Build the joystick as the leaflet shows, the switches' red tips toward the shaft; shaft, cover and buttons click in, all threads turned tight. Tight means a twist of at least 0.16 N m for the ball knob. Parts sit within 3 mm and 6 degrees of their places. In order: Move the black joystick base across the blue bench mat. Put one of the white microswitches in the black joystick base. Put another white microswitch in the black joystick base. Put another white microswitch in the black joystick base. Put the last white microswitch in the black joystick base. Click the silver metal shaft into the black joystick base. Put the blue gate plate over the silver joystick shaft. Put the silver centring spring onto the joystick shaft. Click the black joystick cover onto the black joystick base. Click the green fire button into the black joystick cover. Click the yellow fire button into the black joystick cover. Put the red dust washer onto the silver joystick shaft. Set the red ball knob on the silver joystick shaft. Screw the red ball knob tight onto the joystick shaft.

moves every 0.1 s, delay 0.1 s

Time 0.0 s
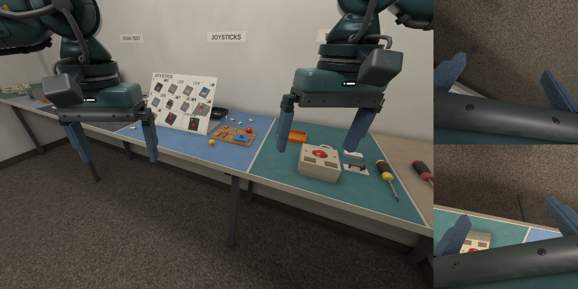C531 R544540314500600501400500500110e605499273 L457547313501600500400501500110e393505276

hold
R500497500 L500497500
R500490500e500491500 L500490500e500491500
R500482500e500482500 L500482500e500482500
R500476500e500477500 L500477500e500477500
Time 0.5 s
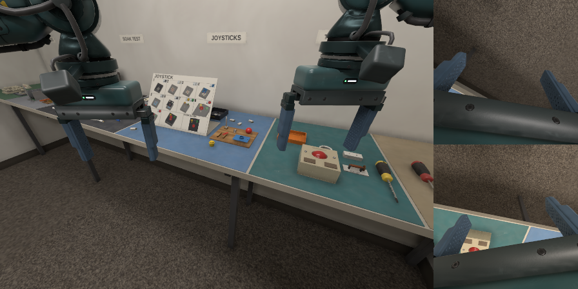C531 R544539314500600501400500500110e605498272 L457547313501600500400501500110e393505275

R500476500e500477500 L500476500e500477500
R500478500e500478500 L500478500e500478500
R500485500e501481500 L500485500e499482500
R500494500 L500494500
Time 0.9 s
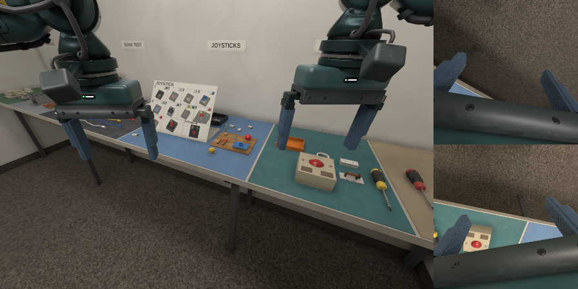C531 R544540314500600501400500500110e605499273 L457547313501600500400501500110e393505276

hold
hold
hold
hold
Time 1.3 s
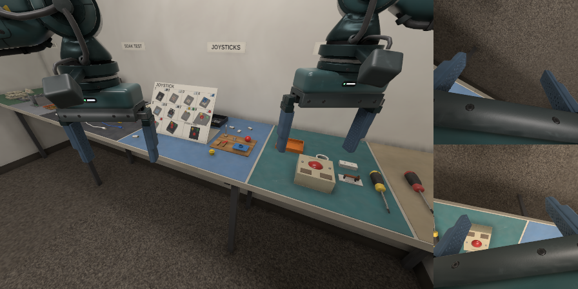C531 R544540314500600501400500500110e605499272 L457547313501600500400501500110e393505276

hold
B504501500
B511503501
B520505502
B528507502
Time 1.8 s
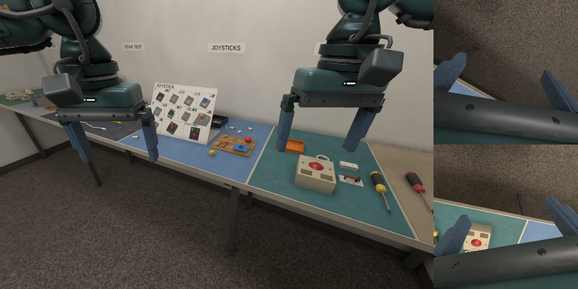C531 R544540314500600501400500500110e605499274 L457547313501600500400501500110e392505277

B535508502
B541510503
B547512504
B553513504
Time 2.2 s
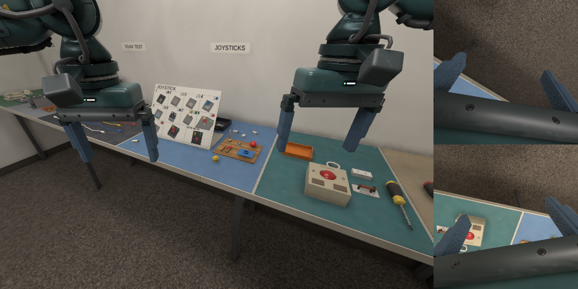C531 R544540314500600501400500500110e604499276 L457547313501600500400501500110e392505278

B558514504
B562515505
B565516505
B568517505
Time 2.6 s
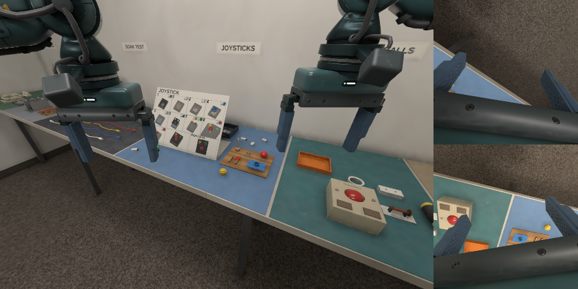C531 R544540314500600501400500500110e604499276 L457547313501600500400501500110e392505279

B570518505
B571518505
B571518505
B570517506
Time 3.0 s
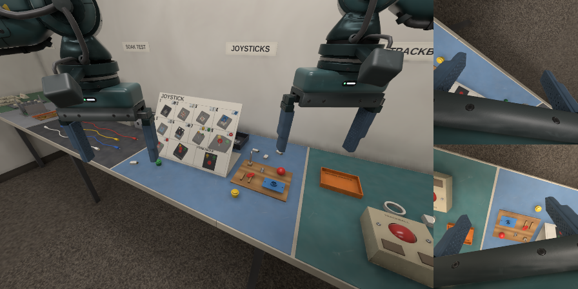C531 R544540314500600501400500500110e604499277 L457547313501600500400501500110e392505279

B567517506
B565516505
B561515504
B557514504
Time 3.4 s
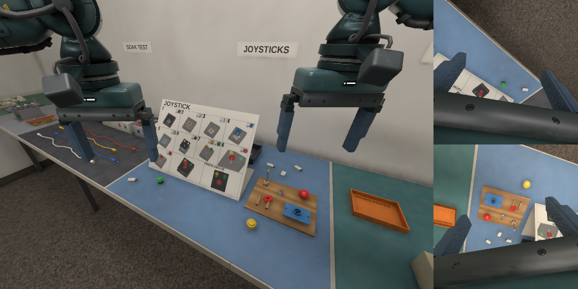C531 R544540314500600501400500500110e605499276 L457547313501600500400501500110e392505278

B553513504
B547512504
B540510503
B533508502
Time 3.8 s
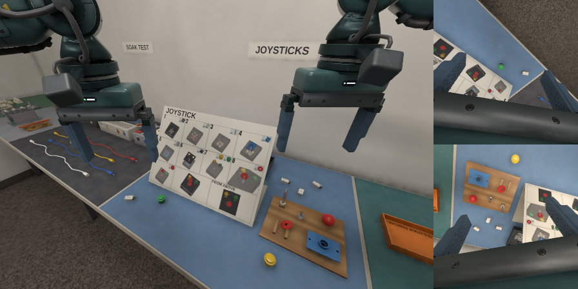C531 R544540314500600501400500500110e605499274 L457547313501600499400501500110e392505277

B526506502
B519505502
B512503501
hold
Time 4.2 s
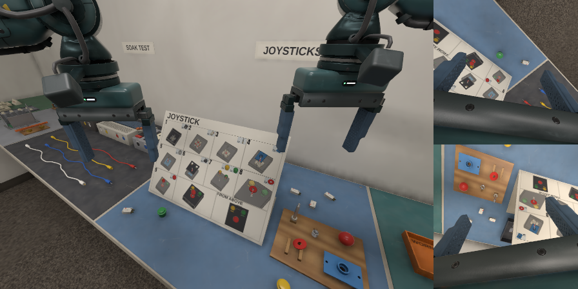C531 R544540314500600501400500500110e605499273 L457547313501600499400501500110e393505276

hold
hold
hold
hold
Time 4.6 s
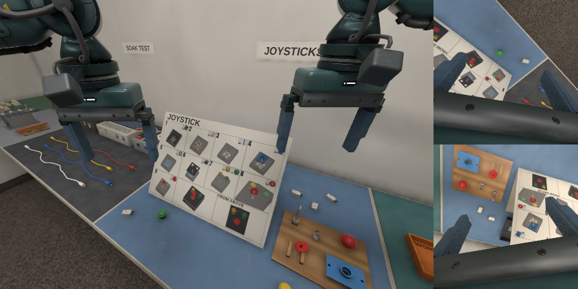C531 R544540314500600501400500500110e605499273 L457547313501600500400501500110e393505276

hold
hold
R502496502500505500500
R505493506501512500460
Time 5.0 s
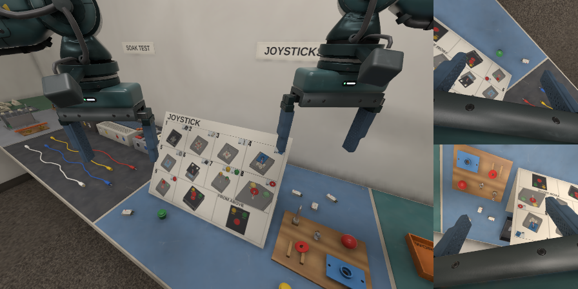C531 R544539314500600501400500502110e605498272 L457547313501600500400501500110e393505276

R510497512502525499460
R515505518503538499460e500496495
R519512522503547498460e500496496
R521516523503551498460e499497498
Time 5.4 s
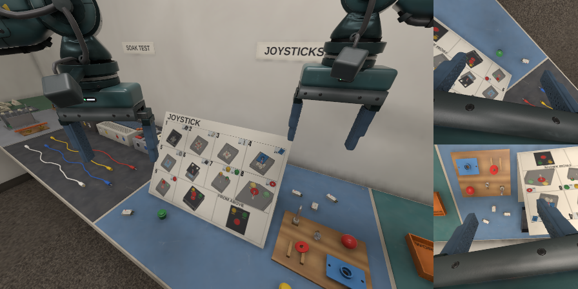C531 R549540320502600504409500542082e605497271 L457547313501600500400501500110e393505276

R521519523503552497460e496498502
R521520523502552496460e493498505
R519520523502553496466e492502511
R516520524501553496500e491506516
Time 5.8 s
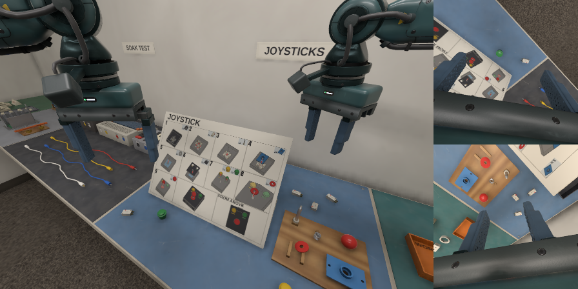C531 R559549331510600502474500596042e603497273 L457547313501600500400501500110e393505276

R512521525501553496500e489510522
R509521525500553496500e486511524
R505520525499553496500
R502520525498553496500e480515527
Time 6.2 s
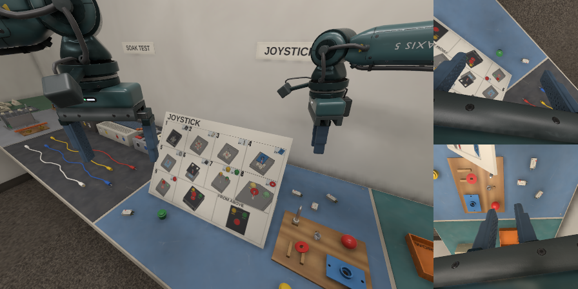C531 R562557340513599494541500591026e599500280 L457547313501600500400501500110e393505276

R498520526498553496500e479519527
R495521527498553497500e476519527
R491521528498552498500e476522526
R490523529497552498500e477530526
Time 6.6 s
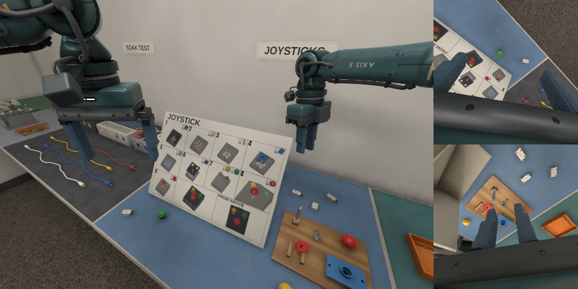C531 R561565351507598481593500536026e589507292 L457547313501600500400501500110e393505275

R490529529497552499500e478533524
R490536528497550500500e479533520
R491546523498540500500e487536514
R494553516499527500500e495536510
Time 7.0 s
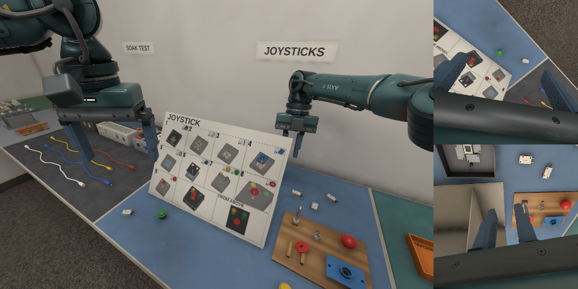C531 R556582364490597476591500459026e578525304 L457547313501600500400501500110e393505276

R498552508500514500500e500530506
R500543503
R500530500
R500519500
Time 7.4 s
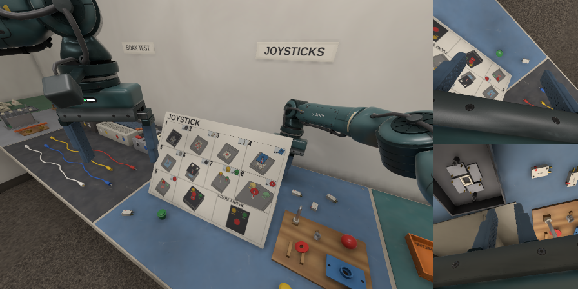C531 R556599366487597477585500448026e577534306 L457547313501600500400501500110e393505276

R500509500
R500503500
hold
hold
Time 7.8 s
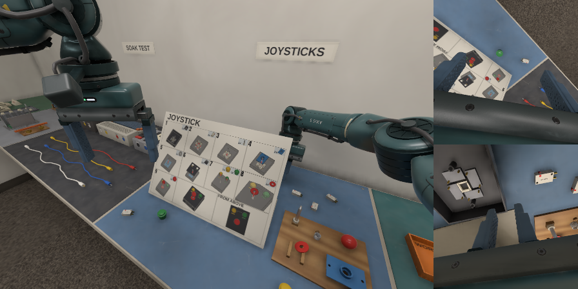C531 R556603366487597478585500448026e577536306 L457547313501600500400501500110e393505276

hold
hold
R500507501
R500514503
R500517502
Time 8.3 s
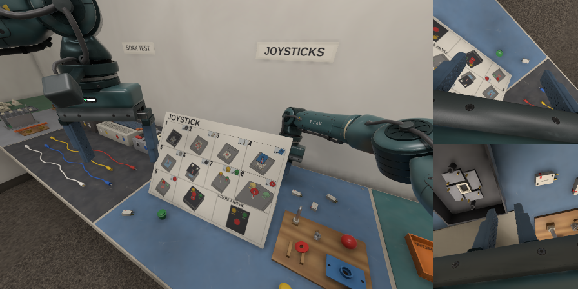C531 R556605367487597478585500448026e576539307 L457547313501600500400501500110e393505276

R500515501
R500513500
R500511501
R500506501
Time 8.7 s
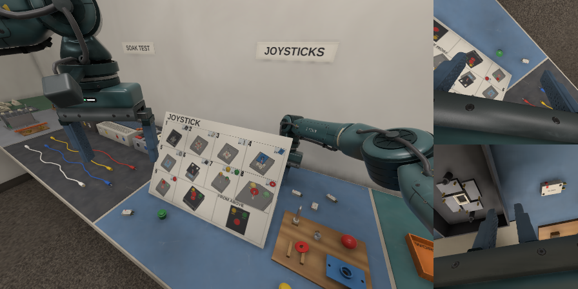C531 R556611367487597478585500448026e575542307 L457547313501600500400501500110e393505276

R500502500
hold
R500500500500501500474
hold
hold
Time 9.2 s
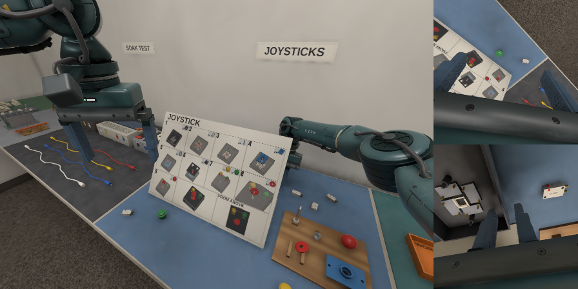C531 R556612367487597478585500447018e575543307 L457547313501600500400501500110e393505276

hold
hold
hold
hold
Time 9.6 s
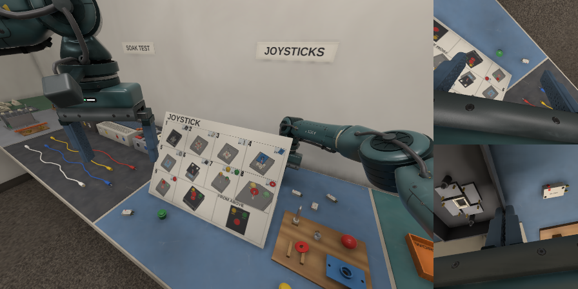C531 R556612367486597478585500447003e575543307 L457547313501600500400501500110e393505276

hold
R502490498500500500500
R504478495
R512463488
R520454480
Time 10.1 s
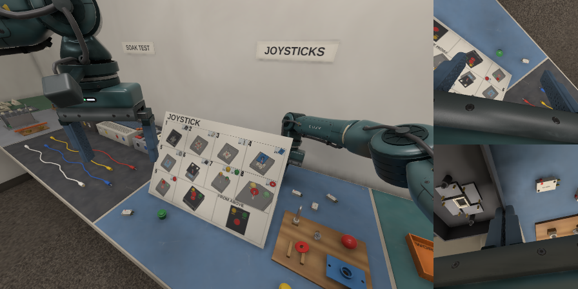C531 R558604364487597477585499448002e581536305 L457547313501600500400501500110e393505275

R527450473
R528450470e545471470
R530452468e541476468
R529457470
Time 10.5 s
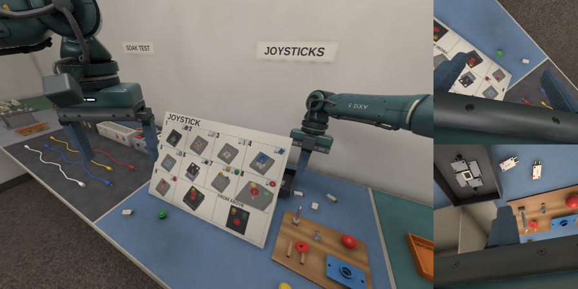C531 R568585354487597479585500447000e595525297 L457547313501600500400501500110e393505276

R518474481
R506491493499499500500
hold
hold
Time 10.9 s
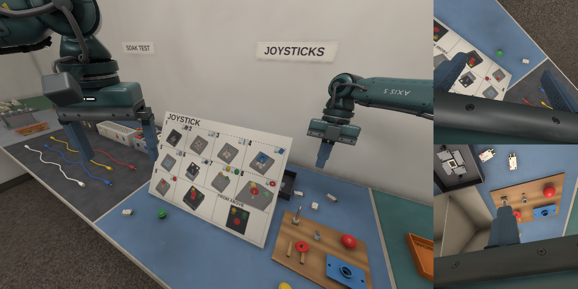C531 R574576348487597478585500448000e604519288 L457547313501600500400501500110e393505276

hold
R499508507503500499526
R497517515506500497500
R494530526509499494500
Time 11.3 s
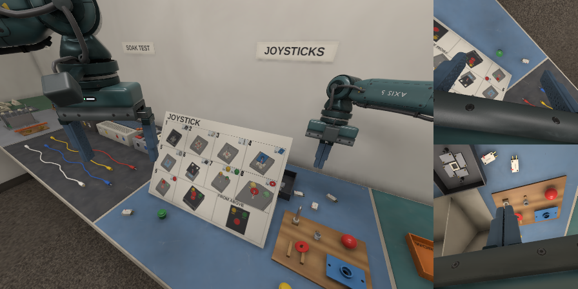C531 R574578350488597481585500448005e604519289 L457547313501600500400501500110e393505276

R492540533512499492500
R493543532512499493500
R494539526510499495500
R497530516507500497500
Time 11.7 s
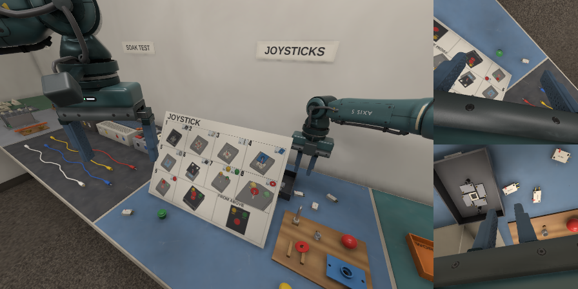C531 R571596363498600497586500449026e597526296 L457547313501600500400501500110e393505275

R498520507
R500510501
hold
hold
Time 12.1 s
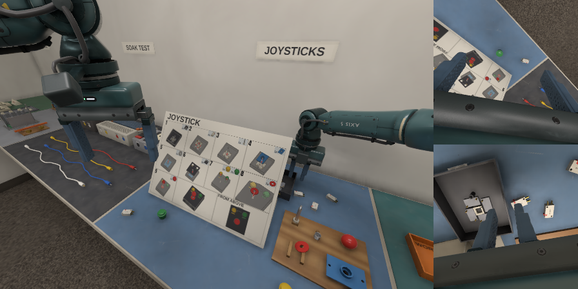C531 R570602365499600500586500449026e596529297 L457547313501600500400501500110e393505276

R500500500
R500501500
R500508501500500499500
R500515501
R500518501
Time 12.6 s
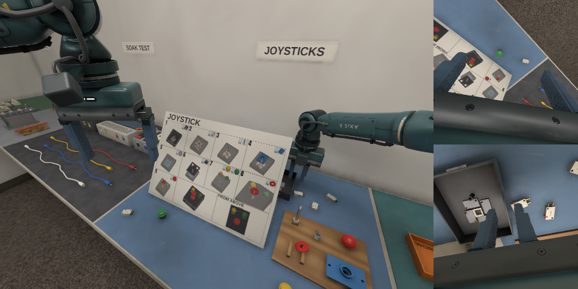C531 R570605365500600500586500449026e596530298 L457547313501600500400501500110e393505276

R500516501
R500513500
R500511500
R500507500
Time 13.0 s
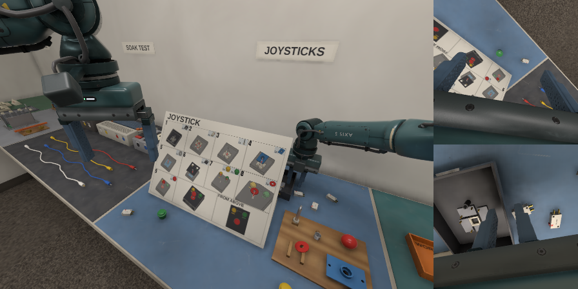C531 R570611366500600500586500449026e595533299 L457547313501600500400501500110e393505276

hold
hold
R500500500500500500474
hold
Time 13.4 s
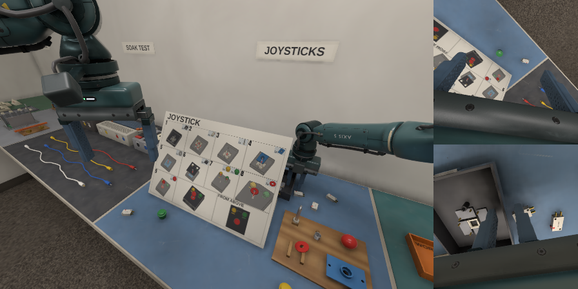C531 R570611366500600500586500449025e595534299 L457547313501600500400501500110e393505276

hold
hold
hold
hold
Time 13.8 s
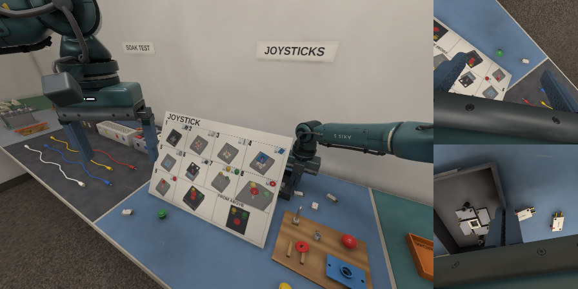C531 R570611366500600500586500449003e595534299 L457547313501600500400501500110e393505276

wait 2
R500489500
R500477500
R499458501
R500444500
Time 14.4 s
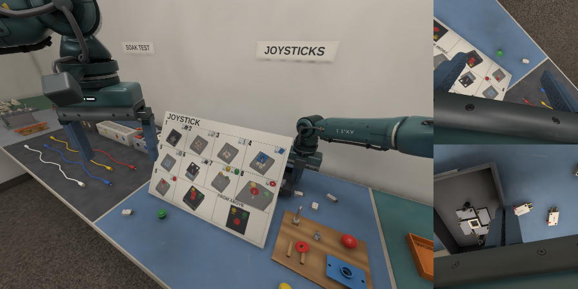C531 R570603365501600500586499449002e596529297 L457547313501600500400501500110e393505275

R501436501
R504437499
R517442495
R531452488
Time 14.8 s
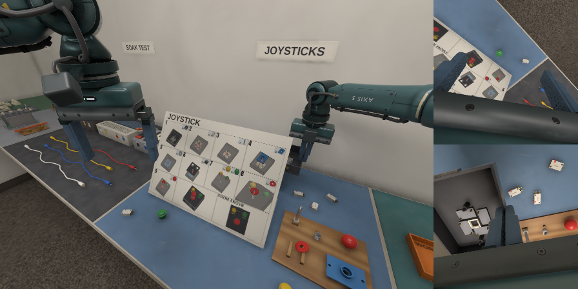C531 R572580365501600500586499449002e596521295 L457547313501600500400501500110e393505275

R540471475
R538489462
R519498450e541497457
R496499442e535497457
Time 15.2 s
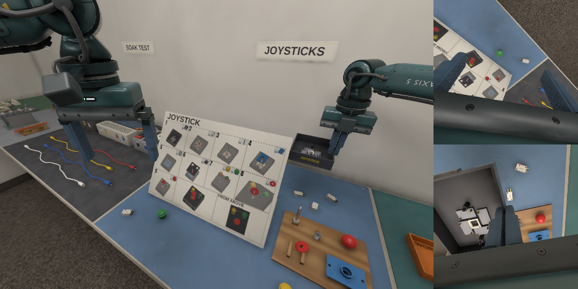C531 R587569349501600500586500449002e612516279 L457547313501600499400501500110e392505275

R480499439e528499461
R473499440e522502467
R470499441e517504472
R469499442e514505476
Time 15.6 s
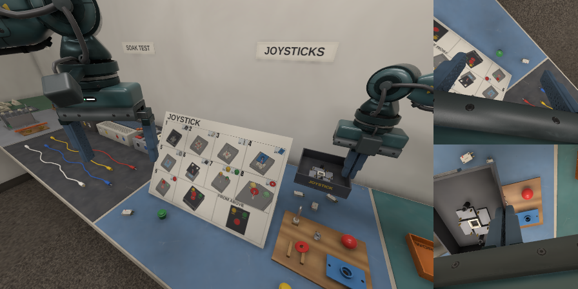C531 R578570324501600501586499449002e622516264 L457547313501600499400501500110e393505275

R469499442e510504480
R468499443e507501484
R465499444499499501500e503496490
R461499447e497489497
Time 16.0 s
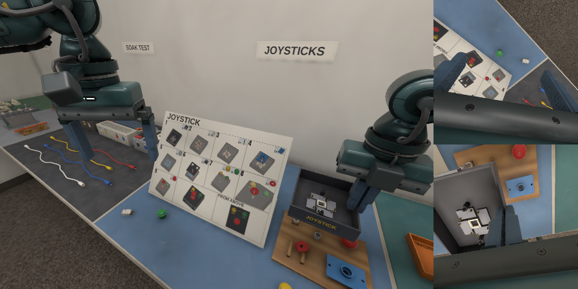C531 R565569301501600501586499450002e625517257 L457547313501600500400501500110e393505276

R455499453e487478508
R449500462e475468520
R443502479e459460534
R440508494e447463542
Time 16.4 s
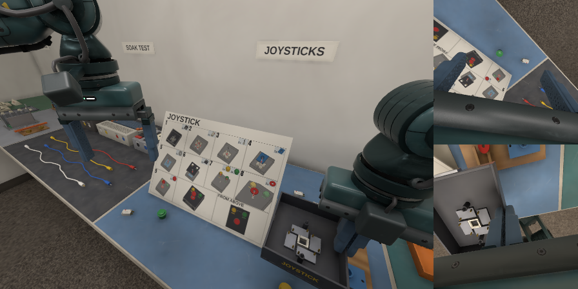C531 R544570285502600501587499450002e615504265 L457547313501600500400501500110e393505276

R447524503e447478544
R460542505e452494543
R477555503e464508539
R490560500e472517534
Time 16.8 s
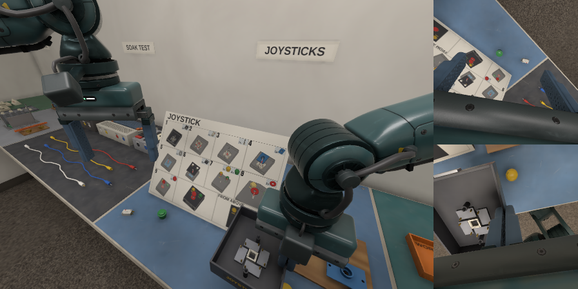C531 R528582286502600500587499450002e598498279 L457547313501600500400501500110e393505275

R497556499e479520529
R499546499e482519523
R499534498
R499521499
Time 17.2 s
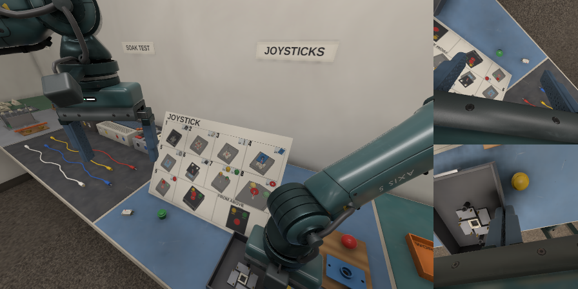C531 R527606286501600500587499450002e587507293 L457547313501600500400501500110e393505275

R499509500
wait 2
R500499500
R500500500
R500504500500500501500
